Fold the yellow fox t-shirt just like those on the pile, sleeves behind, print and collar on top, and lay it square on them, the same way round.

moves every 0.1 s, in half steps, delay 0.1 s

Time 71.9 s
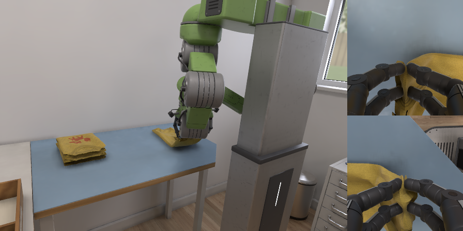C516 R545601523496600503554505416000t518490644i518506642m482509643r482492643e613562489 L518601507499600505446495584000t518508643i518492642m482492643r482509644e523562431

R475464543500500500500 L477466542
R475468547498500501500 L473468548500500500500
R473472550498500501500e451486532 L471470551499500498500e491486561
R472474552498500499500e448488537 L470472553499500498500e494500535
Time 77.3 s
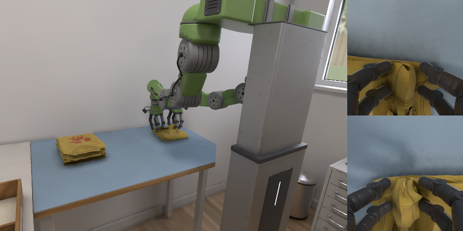C516 R511616584497600492554495416036t518474647i518526647m482526647r482474647e566559534 L483616569509600499446506584036t519526647i518474647m482474647r482526647e503555496

hold
hold
R499498502502500501500 L499500502502500501500
R496500507 L496502507503500503500
R493502512505500503500 L491502511505500503500
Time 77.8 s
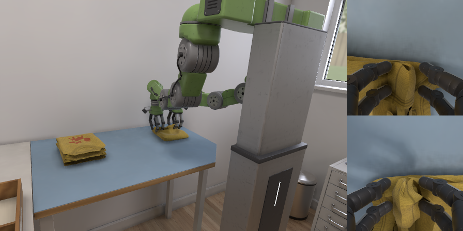C516 R510616585497600492554495416037t518474647i518526647m482527647r482474647e566559534 L483617570509600499446505584036t519526647i518474647m482474647r482527647e503555496

R492502515 L490502514505498503500
R488500516505502503500 L488500516505498503500
R489498518 L489498518
R489498518503500503500 L489500518502500501500
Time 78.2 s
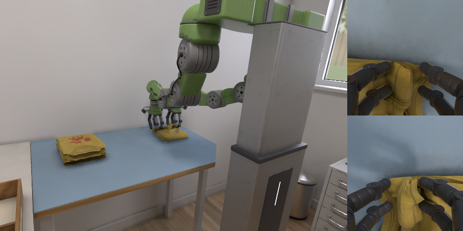C516 R508617588495600495554498416037t518474647i518526647m482527647r482474647e564558535 L481617573507600503445501584036t519526647i518474647m482474647r482527647e502554498

R489498520 L487498519
R487498519 L487498519
R487498519 L487496519
R489498518502500501500 L488496516502500501500
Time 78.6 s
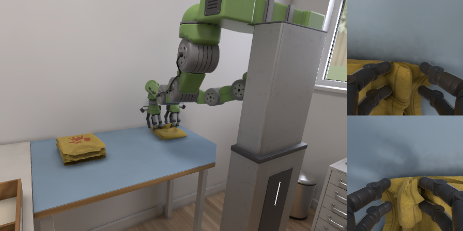C516 R505617593494600496554500416037t518474647i518526647m482527647r482474647e562555539 L478617578506600503445501584036t519526647i518474647m482474647r482527647e500550503

R491494517 L488494516503500503500
R492492515505500503500 L490492516505500503500
R491490513506500505500 L493490512505500503500
R494486508506500505500 L494486508506500505500
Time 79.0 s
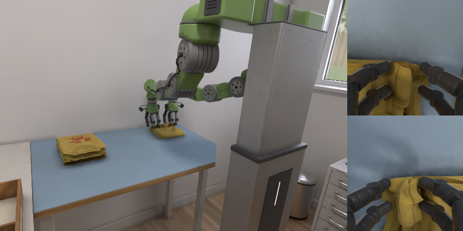C516 R502616597493600498554502416037t518474647i518526647m482527647r482474647e560551542 L475617582505600505445499584036t519526647i518474647m482474647r482527647e498546506

R496478507507502504500 L495478506508498506500
R499470502509502503500 L498470501510498505500
R499462498508500506500 L499464498507500504500
R501474498 L501474498505500503500
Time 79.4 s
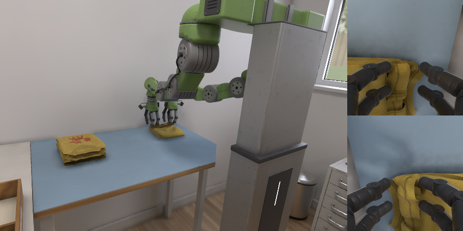C516 R501612600490599503553508416037t518474647i518526647m482527647r482474647e560552541 L474613584502599510445492583036t519526647i518474647m482474647r482527647e499547504

hold
hold
hold
hold
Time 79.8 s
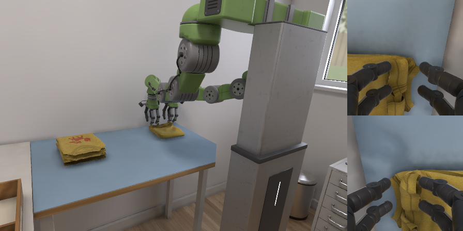C516 R501609600488599505553510416037t518474647i518526647m482527647r482474647e561552540 L474609584500599513445490583036t519526647i518474647m482474647r482527647e500548503

hold
hold
hold
R502500493499500498500t500505500i500495500m500495500r500504500 L505500494498500499500t500494500i500506500m500505500r500495500
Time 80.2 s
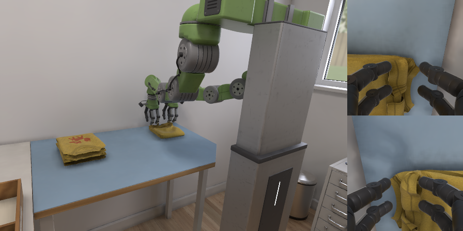C516 R501609600489599505553510416037t518474647i518526647m482527647r482474647e561552540 L474609584500599513445490583036t519526647i518474647m482474647r482527647e500548503

R505500488497500497500t500511500i500489500m500490500r500510500 L509500489495502497500m500510500r500489500
R507502483495500497500t500505498i500493498m500493498r500506498 L514500483494502495500t500494500i500506500m500507500r500494500
R509502483493500498500t500516494i500477491m500477492r500523492 L516502483494502495500t500494500i500506500m500505500r500494500
R509502483493498498500t500503500i500497500m500497500r500503500 L517502480494500495500t500496499i500505499m500504499r500495499
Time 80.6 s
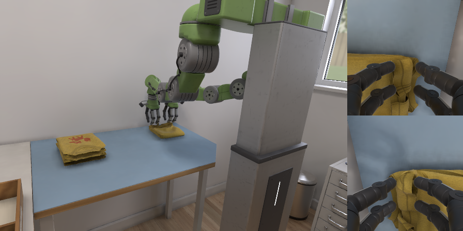C516 R502610598490599502553507416021t518482646i518519647m482519646r482480646e561553540 L475610583502600510445493584025t519520647i518479647m482481647r482519647e500548503

R507502483493498498500m500501502r500500502 L518502482494500495500t500488496i500517494m500516494r500482494
R507502483493500496500t500504499i500492498m500492498r500507498 L514502483494502495500t500497499i500504499m500503499r500496499
R506502486t500498501i500503501m500502501r500498501 L510502486494502495500t500492497i500511496m500510496r500490496
R503506491498500499500 L506506492t500505502i500494503m500494503r500507503
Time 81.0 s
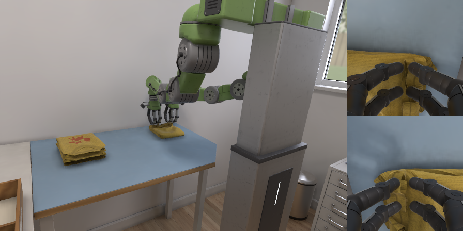C516 R503611594492600497554502416008t518487645i518511645m482512645r482488645e561553540 L479611579506600505446499584004t519511645i518491644m482491644r482508644e501549502

R503512495m500507503r500493503 L505510494r500507502
R501514498 L503514495
R501516498r500499501 L501516498
R501518498 L501518498
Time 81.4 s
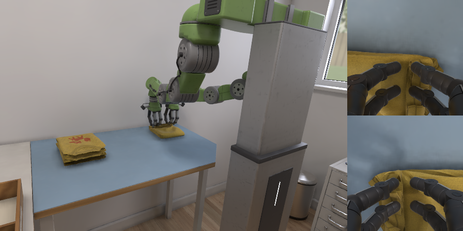C516 R503613593493600496554500416014t518485646i518515646m482515646r482485646e561553539 L479613578507600504446500584013t519515646i518486647m482486646r482514646e501550502

R501520498 L501520498
R501518498 L501520496
R503518497 L501518496
R503516497 L501516496
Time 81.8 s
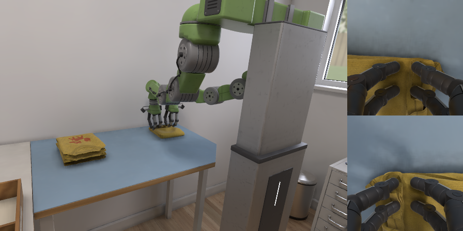C516 R503618593493600496554500416014t518485647i518515646m482515647r482485647e561554539 L479618578507600504446500584014t519515647i518485647m482485646r482515646e501551502

R501514498 L501514498
R501510498 L501510498i500499500r500501501
hold
Rr500498501 Lt499501501m500499500
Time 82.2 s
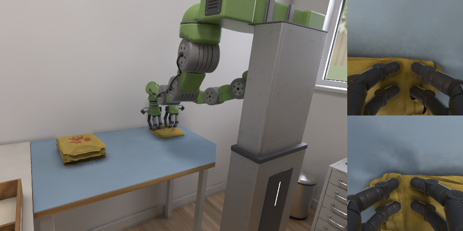C516 R503620593492600496554501416014t518485646i518515646m482515647r482486646e561555539 L479619578507600505446500584013t519515646i518485647m482485646r482514646e500551502

Li500499500
Rt501499501m500501500
Rr500497501
Rt501496501i500503501m500503500r500494501 Lt500505501i500497500m500497500r500505501
R502508499m500504500 L501508498i500496500r500506502
R501506502t500496500r500494501 L500508500t500506500i500496500m500497500r500507501
R499506504t500494500i500504500m500506500r500491502 L498508501t500508501i500494501m500494501r500509502
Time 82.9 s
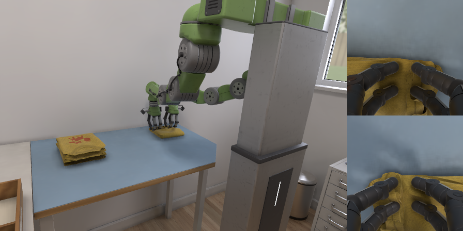C516 R503620593492600496554501416018t519483647i518517647m482517646r482484646e561555540 L479620578507600505446500584016t518516646i518483646m482483646r482515646e500551503

R499506504i500503500 L499506502i500494501r500509502
R499504502t499492500i500505499m500508500r500489501 L497506503t501510502i500491501m500492501r500512502
R499504502t499493500i500503500 L499506502t501509501m500493500r500512501
R499502502t499491500i500505500m500509500r500489500 L498506501t501511501i500490500m500491500r500514501
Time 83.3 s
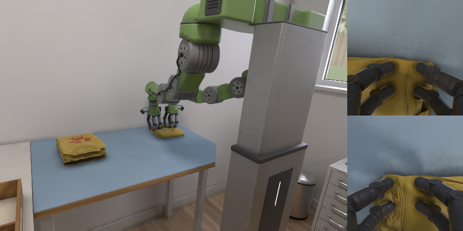C516 R503620594493600496554501416029t519477646i518521646m482522646r482476647e560553541 L478620579507600505446500584028t518522646i518478646m482478647r482521647e500549504

R499502502t500492500i500505500m500509500r500491500 L498506501i500491500
R499502502t500493500i500506500m500510501r500492500 L498504501t500509500i500489500m500491500r500510500
R499500502t500497500i500508500m500510501r500495500 L500504500t499509499i500488500m500490500r500509499
R501498502t500501500i500508500m500509501r500501500 L500502500r500506499
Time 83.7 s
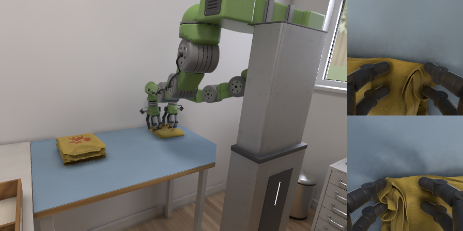C516 R502621596493600496554500416044t518467646i518527646m482530646r482466647e559552542 L478620581507600504446500584047t519533647i518470646m482470646r482534647e499548505

R501500502t500501500i500499500m500505501r500501500 L499502498i500495500m500496500
R499500502i500498500m500501501r500502500 L498502499t500499500i500500501m500501500r500499500
R499498502t500498500i500501500m500501500r500499500 L498502501t500489499i500515499m500515498r500484498
R499500502t500497500i500505500 L499502502t500480496i500527494m500527493r500471493
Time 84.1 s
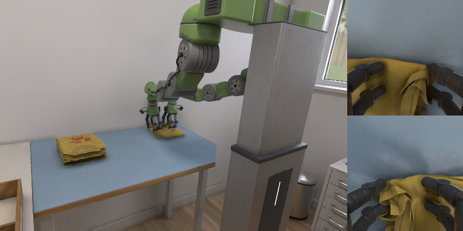C516 R501620597493600496554500416046t518468646i518530647m482535647r482466647e559550543 L477620581507600504446501584056t518537646i518465646m482466646r482538646e499546506

R497500503i500506500m500501500r500498500 L497502503t500480495i500529491m500529491r500471491
R497500505t500496500i500508500m500503500r500496500 L497500503t500493498i500512496m500512496r500488496
R499500502m500503501r500497500 L496498501t500504502i500493503m500492503r500506503
R499498502t500495500i500508500m500506501r500495500 L498498501t500517505i500476507m500477506r500520506
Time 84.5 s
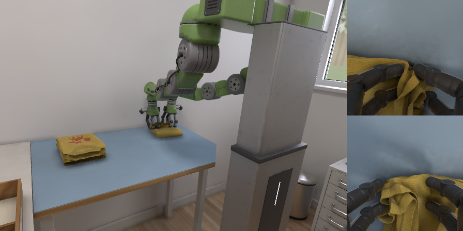C516 R501621598493600495554500416057t518464646i518536646m482537646r482464647e558549544 L477621583507600504446501584013t518518642i518490640m482488641r482514641e498544508

Ri500507500m500505501 L498496501t500520504i500469506m500471505r500527505
R502500499i500506500m500504500 Li500471503m500472503r500520503
Li500478500m500478501
Ri500502500 Li500486499m500485500r500503500
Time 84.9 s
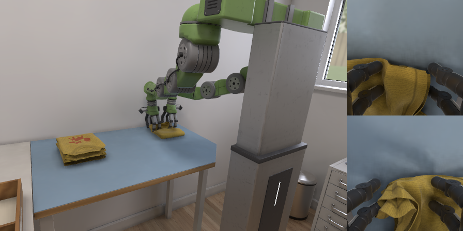C516 R500621598493600496554500416068t518460646i518543646m482542647r482460647e557548545 L476620583507600504446500584065t518539647i518458647m482460647r482539647e497543509

Ri500501500 Li500493499
Ri500499500m500499500 Li500498500m500496500
Li500502501m500499500
Rt500497500i500501500m500501500r500497500 Lt500503500m500498500r500502500
R500500500 L499500498i500503501m500499500
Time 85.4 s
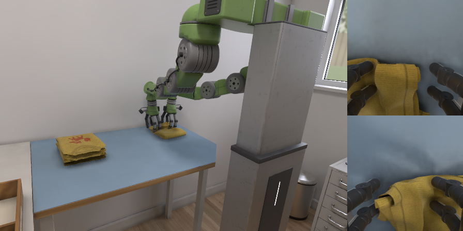C516 R500621598493600496554500416068t518460646i518543646m482543646r482460647e557547545 L476620583507600504446501584074t518540647i518450646m482452646r482541647e497543509

R499500502t500497500i500502500m500502500r500497500 L498500501t500505500i500501500m500497500r500505500
R499498504t500496500i500504500m500504500r500496500 L499500502i500502500
R499500502t500497500 L499500502t500505500i500500499m500496500r500505500
R497500503t500495500i500506500m500505500r500495500 L499500502r500504500
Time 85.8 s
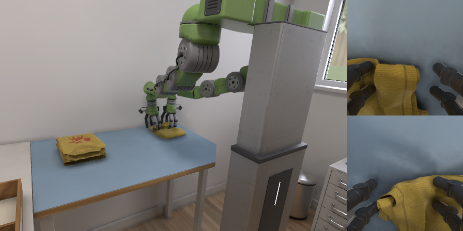C516 R500621599493600496554500416075t518455646i518546646m482547646r482456647e556546546 L476621584507600504446501584079t518545647i518450647m482450646r482545647e497540510

R497498503t500497501i500503501m500503501r500497500 L497498503t500504500i500499500m500496500r500504500
R499498502t500495500i500505500m500506501r500495500 L497498503t500504500i500499501m500496500r500504500
R499500502i500504500r500496500 L498498501
L499498498m500499500
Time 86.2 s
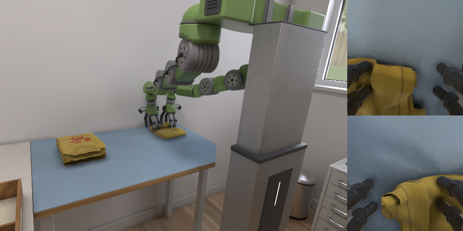C516 R499621601493600496554500416085t518450647i518551647m482553647r482451647e555543547 L475621585507600504446501584088t518550647i518446646m482445646r482550647e496535513

Li500503500m500501500
R503498497m500500499 Lm500502500
Rm500499500 Li500504500m500502500
R503500497i500499500m500499500 Li500504501m500503501
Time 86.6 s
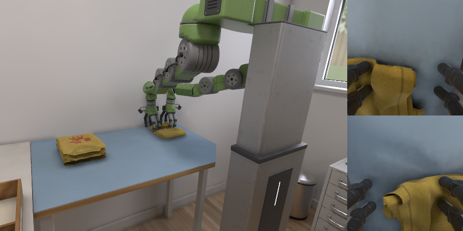C516 R499621601493600495554500416089t518449646i518553647m482554647r482449647e555542548 L474621586507600504446501584088t518551647i518447646m482446646r482550647e495533514

Rm500499500
Ri500498500m500498500 Li500504501m500503501
R503498497 Lm500503500
R501488498i500498500m500498500 L503488495e504526493
R501474498m500498500 L503474495i500503500e505544484
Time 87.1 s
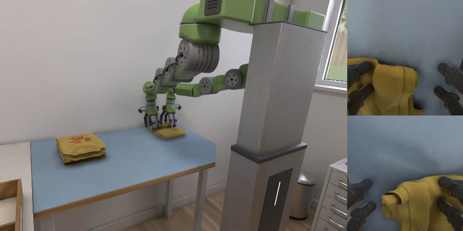C516 R499621601493600496554500416088t518449646i518552646m482553646r482449647e555542548 L474620586507600504446501584087t518551647i518449647m482448647r482550647e495533514

R503464495 L503466495e506536486
R505460494 L502460493i500499500m500499500e503516489
R507460489 L507456488
R513458481t500501500i500498500m500498500r500501500 L514458477t500499500i500501500m500502500r500499500
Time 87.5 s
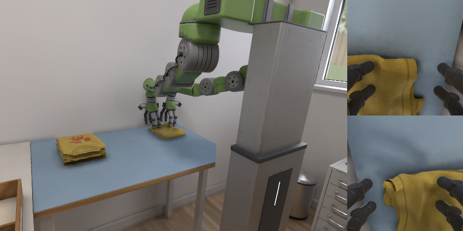C516 R499614601493600496554501416086t518449646i518551646m482551646r482449647e556543546 L474614586507600504446500584084t518551647i518451647m482450647r482551647e496541511

R520468471t500507500i500492500m500492500r500507500 L520468469t500493500i500507500m500508500r500494500
R525478465t500512500i500488500m500487500r500512500 L522478464t500488500i500511500m500512500r500489500
R528488460i500488500m500487500r500512500 L525488459i500511500m500512500r500489500
R529492458t500507500i500488500m500488500r500512500 L528492456t500493500i500511500m500512500r500489500
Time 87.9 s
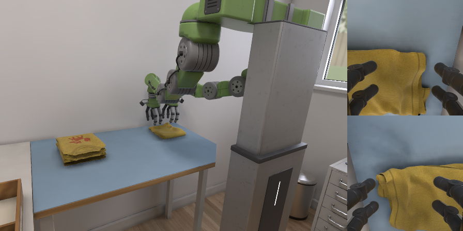C516 R502607596492600496554501416073t518455646i518544646m482544646r482455647e560549541 L478607581507600505446499584073t518545647i518456647m482456647r482545647e499551505

R532494453t500505500i500495500m500495500r500505500 L530494453t500496500i500505500m500505500r500495500
R534496452t500504500i500495500m500495500r500505500 L531496451t500496500i500505500m500505500r500495500
R532498453t500505500i500497500r500504500 L532498448t500495500i500504500m500503500r500495500
R532500453t500505500 L533498450t500498499i500503499r500497499
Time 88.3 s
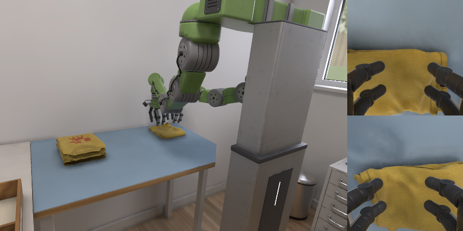C516 R509606587492600497554501416055t518464646i518535647m482534646r482465647e567556533 L484606571507600505446499584056t518537647i518465647m482465647r482536647e504560496

R530502453t500505500i500492499m500492499r500508499 L530500453t500490498i500514497m500514497r500486497
R528504456t500501500i500499500m500499500r500501500 L528502456t500498499i500503499m500502499r500498499
R528504460 L527504458i500498500m500498500r500501500
R526504461 L526504461t500503501i500494501r500505501
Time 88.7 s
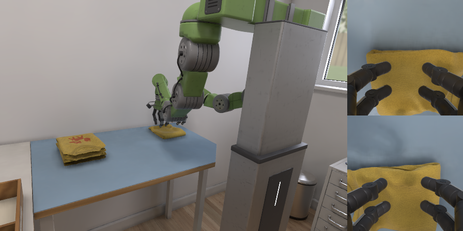C516 R515606577492600497554501416044t518469646i518529646m482529646r482471646e573561525 L490606561507600505446499584039t518529646i518474645m482474645r482527645e508567487

R524506463 L524506461t500501501r500503501
R523508466 L522506464
R522508468 L520506469
R518506471m500501500 L517508472
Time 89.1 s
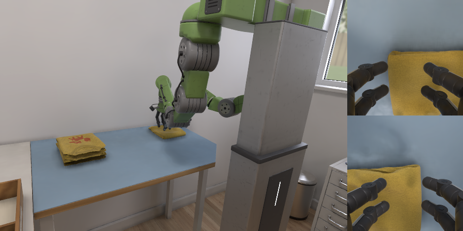C516 R521608569492600496554501416048t518468646i518531647m482531646r482469647e579565519 L495607553507600505446500584047t518532647i518469646m482469646r482532646e511571480

R511504482 L511504482
R504500493
L501500498
hold
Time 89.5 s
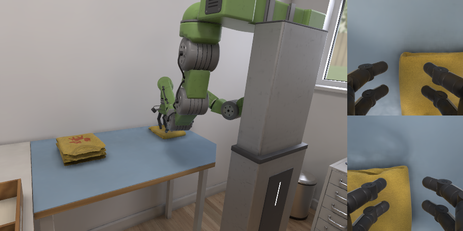C516 R523609565493600496554501416048t518468646i518531647m482532646r482469647e581567516 L498608549507600504446500584047t518532647i518469646m482469646r482532647e512573477

hold
hold
hold
L500496500
hold
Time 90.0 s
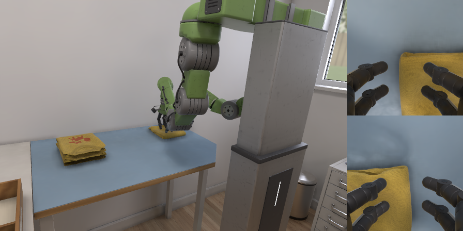C516 R523609565493600496554500416048t518468646i518531647m482532646r482469647e581566516 L498609549507600504446500584047t518532647i518469646m482469646r482532647e512573477

hold
hold
R502504499502500501500t500504500i500496500m500496500r500505500e500514500 L504504499502500501500t500495500i500504500m500504500r500496500e502516499
R502510499505500503500t500505500i500495500m500495500 L504510499505500503500r500495500
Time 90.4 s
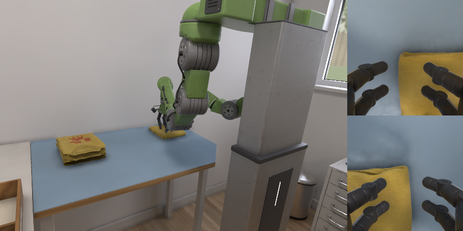C516 R523609566493600496554500416048t518468646i518531647m482532646r482469647e581566516 L498608549507600504446500584047t518532647i518469646m482469646r482532647e512573477

R499514498507500504500i500495500r500505500 L504514499507498504500t500495500i500504500m500504500r500495500
R498512501507500504500t500505500i500495500m500495500r500505500 L504514499508498506500t500495500i500504500m500504500r500495500
R502518499507500504500t500505500i500495500m500495500r500504500 L505518496508500506500t500496500i500504500m500504500r500495500
R500516500507500504500t501500500i500499500m500499500r500501500 L504518499508500506500t500497500i500504500m500504500
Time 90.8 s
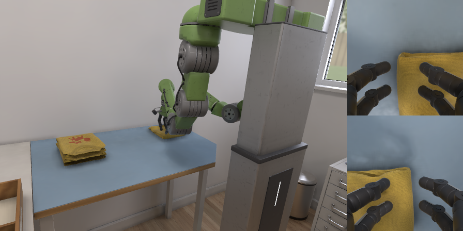C516 R523611566491600500554506416037t518473646i518526646m482527646r482474647e582570515 L498611550504600509445495584036t518525647i518473646m482473646r482526647e514577475

R500514500507500504500t500507498i500490497m500490497r500511497 L504516499506498506500t500497499i500504499r500496499
R500512500507502504500t500502500i500499500m500498500r500501500 L504512499506498505500t500492497i500511497m500510497r500489496
R501512498t500505499i500493498m500493498r500507498 L504510499t500499500i500501500m500501500r500498500
R499510498t500498501i500503501m500503501r500496501 L502510499502500501500t500503501m500499501r500503501
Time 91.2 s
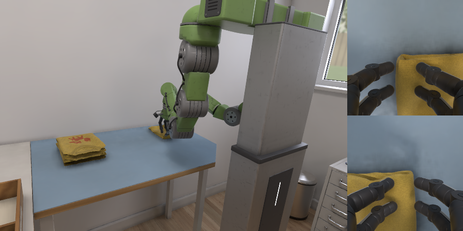C516 R523615567488599506553511416024t518479645i518519645m482520645r482481645e585574512 L499615550500599514445488583024t518520646i518479645m482479645r482520645e515580471

R500512500i500503501m500503501 L499512498
R502512499 L499514498i500498501
R502512499 L499512498
R500514500 L499512498
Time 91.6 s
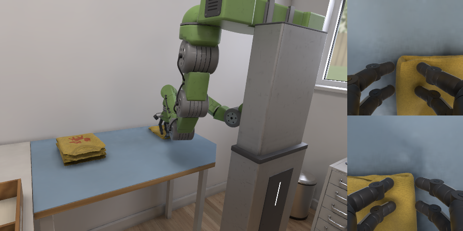C516 R523618567488599506553512416028t518478646i518522646m482522646r482478646e585575512 L499618550499599515445487583028t518522646i518478646m482478646r482522646e516581470

R499512498 L501512498
R501508498 L502510499
R502504499
hold
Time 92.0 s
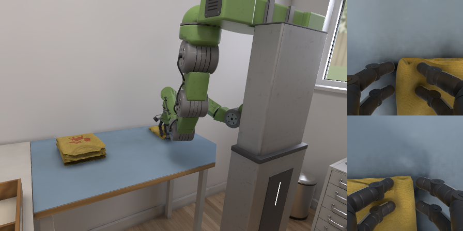C516 R523620567488599506553512416029t518478646i518522646m482522646r482478646e585575511 L499620550499599515445487583029t518523646i518478646m482478646r482522646e516582469

R499500498 Lr500501501
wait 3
R500500500
hold
Rr500499501
hold
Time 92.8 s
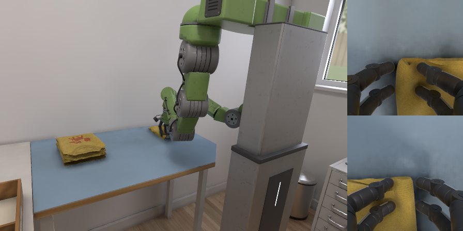C516 R522621567487599506553512416029t518478647i518522646m482522646r482478647e585575511 L499620550499599515445487583029t518523646i518478646m482478646r482522647e516582469

Rt500500501
hold
Lt501500501
Rr500499500
hold
Rr500498500
Rt500503499i500498500m500499500r500502500 Lt500497500i500502500m500502500r500498500
R501502498t500505498i500496499m500497499r500504499 Lt499495499i500505499m500505499r500495499
Rt500512496i500486496m500486496r500515495 L501502496t499488496i500515495m500515495r500484495
R503500495t500521491i500472487m500471487r500529486 Lt500478491i500529487m500529487r500470487
R503500495t500529485i500461476m500460477r500540476 L503502495t500472485i500538478m500538478r500462477
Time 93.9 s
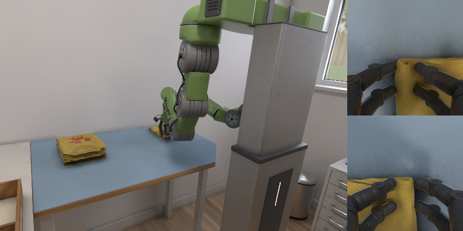C516 R522621567487599506553512416018t518484645i518517645m482518645r482482645e585576511 L499620550499599515445487583017t518517646i518483645m482484645r482517645e516582469

Rt500526485i500466477m500464477r500536476 Lt500474485i500534478m500535478r500464477
R503500497i500467478 L503502495t500473484i500534477m500535477r500464476
R503500495t500525485i500466477m500465477r500536476 L503502495t500472483i500535476m500536475r500463474
Ri500465476m500465476r500537475 L503502495i500536476r500462474
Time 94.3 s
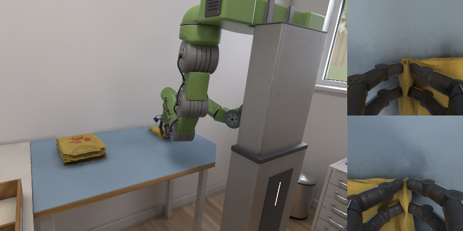C516 R523621566487599506553512416000t518492643i518508642m482509642r482491642e586576511 L499621550499599515445487583003t518510644i518491642m482491643r482510643e516582469

R503500497t500526484m500464475 L503502495i500536475
R503502497r500537474 L503502495m500537474
Ri500464476 Li500537475
Lr500462473
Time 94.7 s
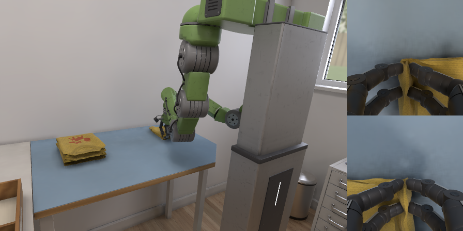C516 R523621566487599506553512416000t518492643i518508642m482509643r482491643e586576510 L499621549499599515445487583003t518510644i518491642m482491643r482510643e516582468

Ri500464475
Lt500472483
Rt500527483
R501500498
R501498498 L501500498
R501490498 L501492498
R499478498502500501500 L501480498
R500468500 L500470500502500501500
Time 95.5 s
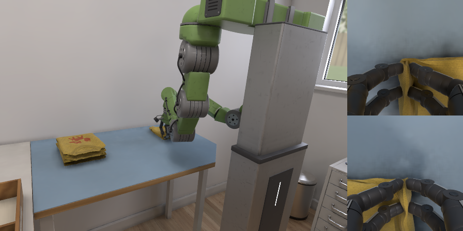C516 R523620565487599506553512416000t518491643i518508642m482509643r482491643e586576510 L500620549499599515445487583003t518510644i518491643m482491643r482510643e516582468

R500464500502500501500 L500464500i500537474
R500460500502500501500 L500460500502500501500
R500458500502500501500 L498458501503500503500
R500456500502500501500 L499456502
